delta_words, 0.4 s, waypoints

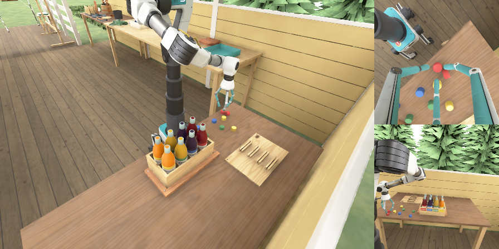R 254 669 958, 0 100 0, 84 0 -54, 44, tips 0 -28 199, 25 14 199, -25 14 199. Base. Camera 721, 1 66 76, 100 -2 0

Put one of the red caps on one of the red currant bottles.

R right 3 down 38 tipaway 0 open 1t500500500i501500500m499500500 B500500500
